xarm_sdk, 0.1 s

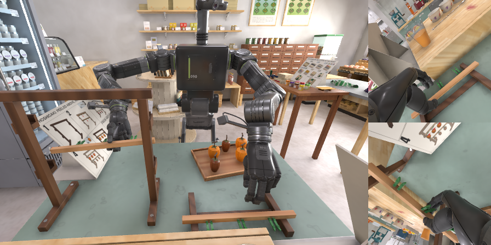R 613 -296 193, 96 27 1, 0 4 -100, 10, tips 15 33 124, 23 58 126, 6 58 125, -10 43 56, -22 42 51. L 708 129 120, -1 -5 -100, -100 1 1, 34, tips 15 -22 125, 24 -72 125, 7 -71 125, -10 -40 66, -22 -39 59. Base. Camera 1063 -20 491, -90 -7 -43, -8 100 -1
right.set_servo_cartesian([613.4, -296.2, 193.2, -89.2, 1.9, -74.3])
right.set_gripper_position(90)
right.move_thumb(15.3, 33.0, 124.0)
right.move_index(23.4, 58.4, 125.5)
right.move_middle(6.2, 58.0, 125.3)
right.move_ring(-9.8, 42.9, 55.9)
right.move_little(-21.7, 41.6, 51.3)
left.set_servo_cartesian([708.1, 128.9, 120.4, 179.3, -3.1, -90.4])
left.set_gripper_position(304)
left.move_thumb(15.0, -21.9, 124.6)
left.move_index(23.6, -71.5, 125.2)
left.move_middle(6.6, -71.1, 125.3)
left.move_ring(-9.9, -40.2, 65.8)
left.move_little(-21.6, -39.3, 59.4)
base.move(0.0, 0.0, 0.0)

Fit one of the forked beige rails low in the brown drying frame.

right.set_servo_cartesian([612.9, -296.4, 192.7, -89.3, 1.9, -74.7])
right.set_gripper_position(0)
right.move_thumb(18.2, 59.8, 113.0)
right.move_index(20.9, 43.7, 119.6)
right.move_middle(5.3, 44.3, 118.2)
right.move_ring(-9.9, 42.3, 56.1)
right.move_little(-21.4, 41.6, 51.3)
left.set_servo_cartesian([723.3, 139.6, 111.7, 179.8, -0.4, -83.1])
left.set_gripper_position(303)
left.move_thumb(15.2, -21.2, 124.6)
left.move_index(23.6, -70.9, 125.9)
left.move_ring(-9.9, -40.2, 65.9)
left.move_little(-21.2, -39.4, 58.7)
base.move(0.1, -0.1, 0.0)
